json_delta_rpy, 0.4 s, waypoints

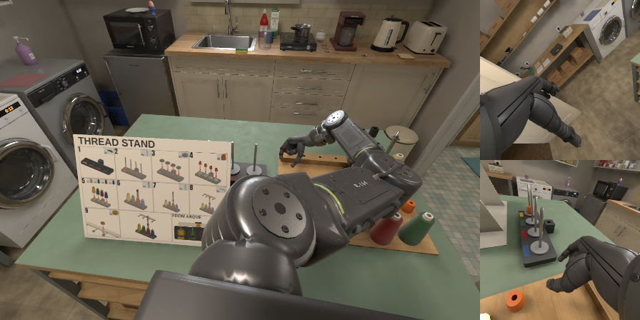R 4 -683 90, 29 36 -88, 78 -63 0, 25, tips 12 13 105, 12 65 105, 5 36 62, -8 34 56, -18 33 50. L 445 157 469, 0 0 -100, -100 0 0, 81, tips 13 10 103, 18 -89 104, 3 -90 105, -11 -90 102, -24 -88 86. Base. Head -80 42. Camera 64 -85 616, 13 -73 -67, -98 -17 0

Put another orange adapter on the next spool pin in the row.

{"right": {"position": {"x": -10.4, "y": 74.3, "z": -28.5}, "rotation": {"roll": 0.4, "pitch": -0.2, "yaw": -4.4}, "grip": 0.31, "thumb": {"thumb_x": 0.1, "thumb_y": -0.2, "thumb_z": 0.0}, "middle": {"middle_x": 0.0, "middle_y": 0.0, "middle_z": 0.1}, "ring": {"ring_x": 0.0, "ring_y": 0.0, "ring_z": -0.8}, "little": {"little_x": 0.2, "little_y": 0.0, "little_z": 0.1}}, "left": {"position": {"x": 0.0, "y": 0.9, "z": -0.1}, "rotation": {"roll": -0.1, "pitch": 0.0, "yaw": 0.0}}, "base": {"forward": -0.2, "left": 0.0, "turn_left": 0.0}}
